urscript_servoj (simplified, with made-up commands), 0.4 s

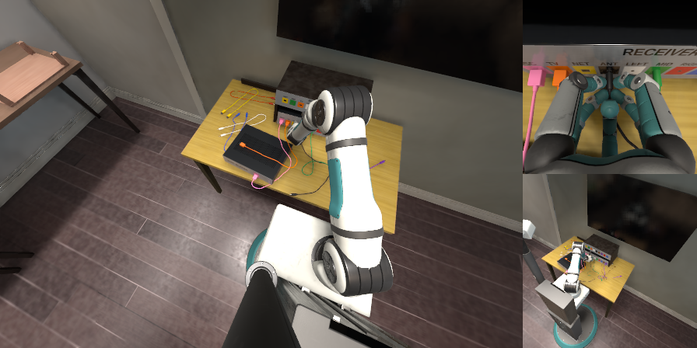R joints -28 58 98 45 -26 120, 700 253 808, 72 3 -69, -54 -61 -58, 18, tips 0 -22 147, 21 -7 147, 6 5 142, 12 -17 93, -8 -4 143. Torso joints 714. Base. Camera -1 211 1637, 39 16 -91, 37 -93 0
servoj([-0.4900, 1.0054, 1.7170, 0.7928, -0.4596, 2.1013])
rq_move(226)
set_thumb([0.000, -0.022, 0.147])
set_index([0.021, -0.007, 0.147])
set_middle([0.006, 0.005, 0.142])
set_ring([0.012, -0.017, 0.093])
set_little([-0.008, -0.004, 0.143])
set_torso([0.714])
set_base([0.000, 0.000, 0.0000])

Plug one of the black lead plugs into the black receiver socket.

servoj([-0.4789, 1.0172, 1.6804, 0.8124, -0.4397, 2.0687])
rq_move(229)
set_thumb([0.000, -0.023, 0.147])
set_middle([-0.003, -0.004, 0.134])
set_ring([0.012, -0.017, 0.094])
set_little([0.006, 0.003, 0.132])
set_base([0.000, 0.000, -0.0001])
